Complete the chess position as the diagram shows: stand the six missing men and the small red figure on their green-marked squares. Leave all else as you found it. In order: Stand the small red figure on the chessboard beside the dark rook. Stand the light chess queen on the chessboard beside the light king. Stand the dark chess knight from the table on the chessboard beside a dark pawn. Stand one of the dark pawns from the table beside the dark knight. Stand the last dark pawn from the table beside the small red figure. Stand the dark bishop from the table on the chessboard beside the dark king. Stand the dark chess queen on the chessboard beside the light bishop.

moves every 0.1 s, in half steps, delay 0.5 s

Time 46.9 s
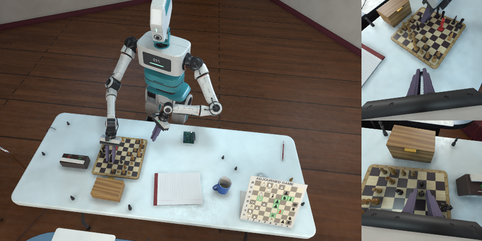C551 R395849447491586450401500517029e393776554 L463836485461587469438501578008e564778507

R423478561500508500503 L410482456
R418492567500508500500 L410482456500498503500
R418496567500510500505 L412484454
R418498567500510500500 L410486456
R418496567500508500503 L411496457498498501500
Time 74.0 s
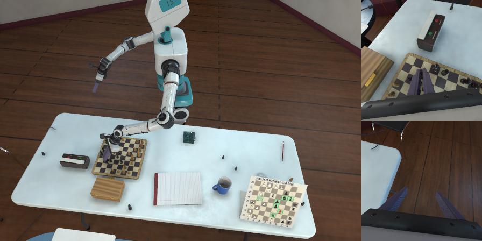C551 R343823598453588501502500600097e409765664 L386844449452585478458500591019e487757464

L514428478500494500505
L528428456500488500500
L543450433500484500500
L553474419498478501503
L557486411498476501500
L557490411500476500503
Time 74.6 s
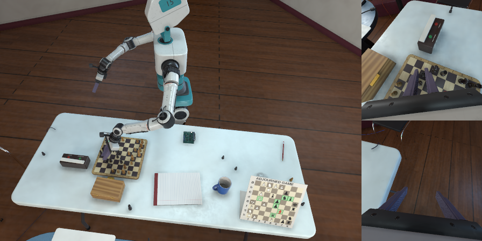C551 R342823597453588501502500600097e409765664 L386838448452585477457500591021e488754462

L559490410498476501500
L560492411498476501503
L559490410498476501500
L559490410498476501500
L558490413500476500500
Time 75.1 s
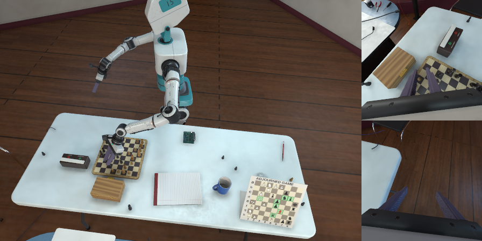C551 R343823597453588501502500600097e409765664 L398826430456584469443500582029e496740460

L558490413500478500505
L560490411497478500500
L560492411497476500504
L560498411498474501500
L556506417498474501500
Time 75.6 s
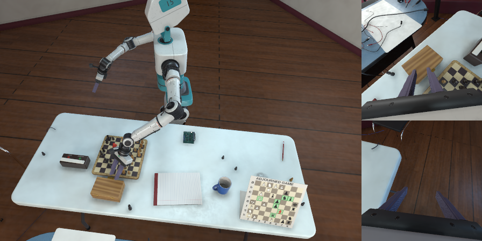C551 R343823597453588501502500600097e409765664 L414823405464584459425500567035e500732461

L541538437498482501500
L526566460497490500500
L513568481
L504552495
L500528500
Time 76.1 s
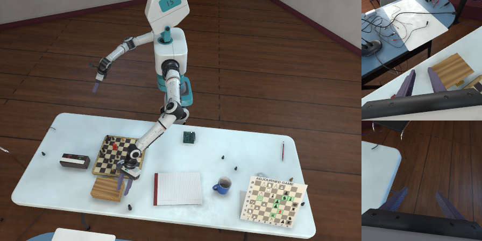C551 R343823598453588501502500600097e409765664 L431821380473583451412500548044e499734460

hold
hold
hold
hold
hold
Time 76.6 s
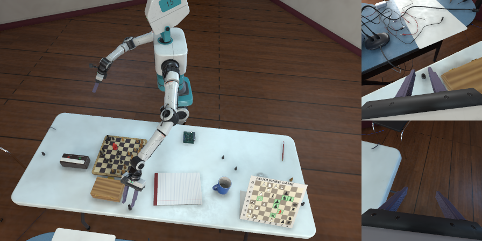C551 R343823597453588501502500600097e409765664 L437834371477583449408500540044e493748461

L497500500
hold
hold
hold
L500520500500500500497
L498538501502500499505
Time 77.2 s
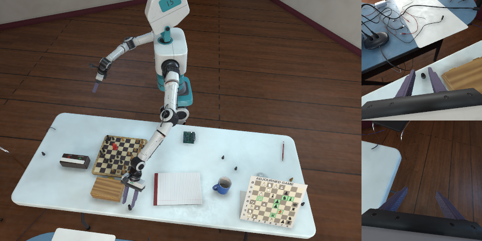C551 R343823597453588501502500600097e409765664 L437835371478583448408500540044e493749461

L497542500
L497534500
L500526500
L500518500
L500510500
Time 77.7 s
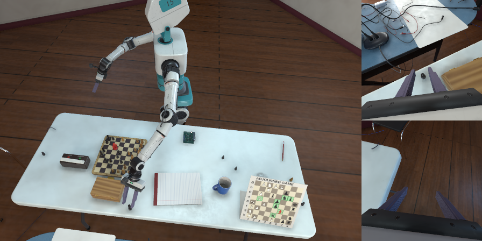C551 R343823598453588501502500600097e409765664 L437837371478583448408500540044e492751462

L500504500
hold
L500500500500500500461
hold
hold
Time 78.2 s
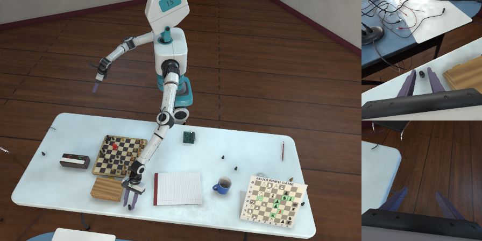C551 R343823597453588501502500600097e409765664 L437846371478583449408500540039e487759464

hold
hold
hold
L500498500
L500480500
L500462500
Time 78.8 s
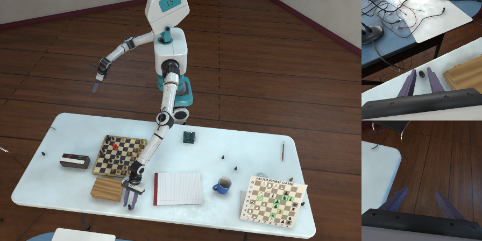C551 R343823597453588501502500600097e409765664 L437846371478583449408500540026e486759464

L500448500
L500444500
L500452500
L500468500501500502500
L500484500
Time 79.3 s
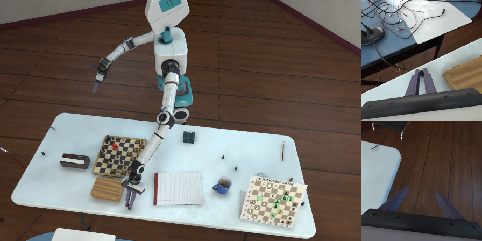C551 R342823597453588501502500600097e409765664 L437843371478583448408500540014e488758464

L500494500
hold
hold
L496474512500504500500
L491450529500506500500
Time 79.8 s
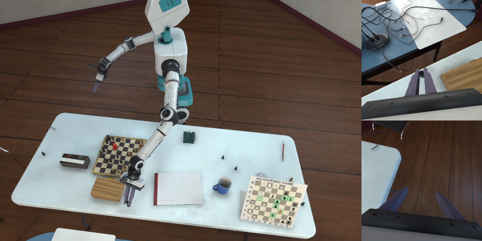C551 R343823598453588501502500600097e409765664 L437831371478583449408500540014e493748461

L484456560500508500500
L476478590500508500500
L473492604502508499500
L473496607502508499500
L473496607503508500500e513466505
L471496606503510500500
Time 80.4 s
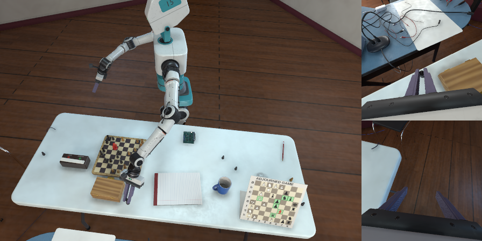C551 R343823597453588501502500600097e409765663 L436825373476583449409500542014e497740460

L469494605500510500500
L470496607500508500500
L470494604500508500500
L470494604500508500500
L471496606503508500500
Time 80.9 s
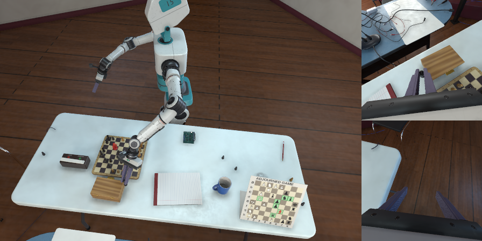C551 R342823598453588501502500600097e409765663 L429822401473583451413500549014e502723462

L471496606503508500500
L470494604500510500500
L470496604500510500500
L470496604500508500500
L473500604500508500500
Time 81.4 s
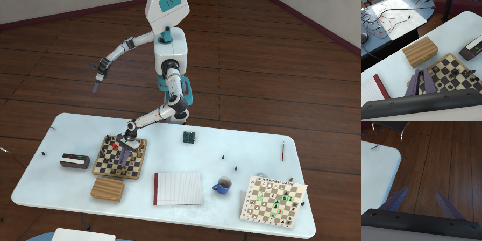C551 R343823597453588501502500600097e409765663 L421820430469582453417500556014e503722462

L472516600500510500500
L474536592500510500500
L481562570
L489582544
L495578521
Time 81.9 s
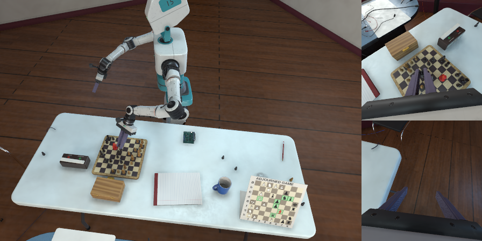C551 R343823597453588501502500600097e409765663 L413819459465583456422500562014e499733460

L500562507
L501544502
L500528500
L500514500
hold
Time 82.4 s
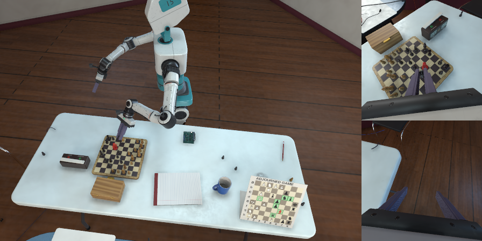C551 R343823597453588501502500600097e409765663 L407831481463583458426500567014e489758464

hold
hold
L500500500500500500515
L500500500500500500511
hold
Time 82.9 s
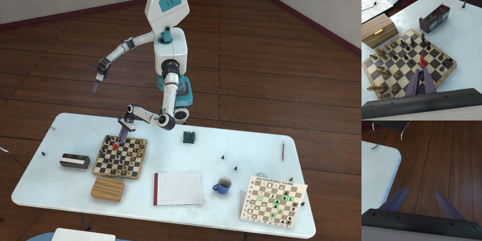C551 R343823597453588501502500600097e409765664 L407842482462583458426500567014e488764466

hold
L500496500
L500472500
L499446498502502499528
L497442492504512495500
L497448485505524494540
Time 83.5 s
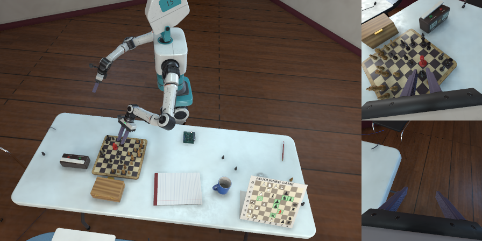C551 R343823598453588501502500600097e409765664 L407842482462583458426500567029e489764466

L497454482507530493540
L496460483508530490534
L495468486507524493500
L498478490504516495500
L498488494503508498500
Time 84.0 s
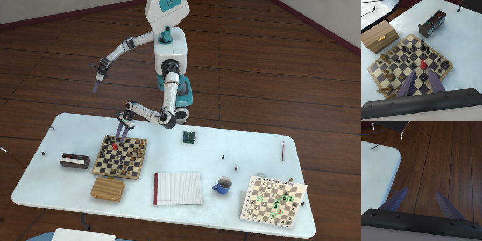C551 R343823598453588501502500600097e409765664 L406832480461584462430500572051e490757463

hold
L500500500500500500500
hold
L497498502500502500500
L483492517500504500500
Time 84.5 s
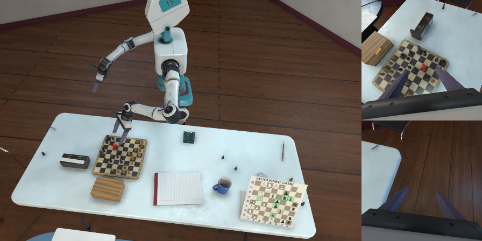C551 R343823597453588501502500600097e409765664 L406823477460588475448500585096e496740460

L465486534498508501500
L450482547498512501500
L441476556500514503500
L438474561500514503500e441560517
L436472562498514504500
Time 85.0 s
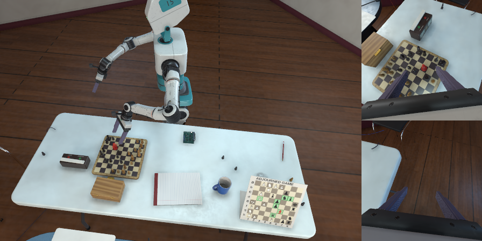C551 R343823597453588501502500600097e409765664 L405822477460588476449500586096e496740460

L438474561498514501500
L444478556498514501500
L455482544500510503500
L469486529500506503500
L484492516
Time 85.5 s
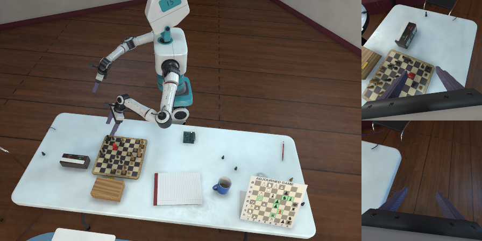C551 R343823597453588501502500600097e409765663 L390816492456587480459500591096e485755463

L496498505500502500500
hold
hold
hold
hold
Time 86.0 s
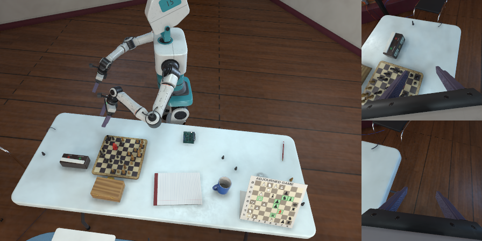C551 R343823597453588501502500600097e409765664 L378811504453587484468500595096e469765470

hold
hold
hold
hold
hold
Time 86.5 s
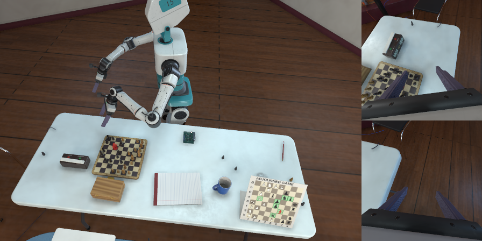C551 R343823597453588501502500600097e409765664 L378811504453587484469500595096e469765470

hold
hold
hold
hold
hold
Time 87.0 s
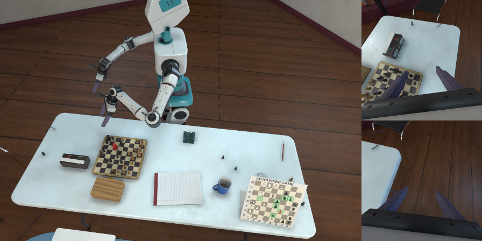C551 R343823597453588501502500600097e409765664 L378811504453587484469500595096e469765470

done
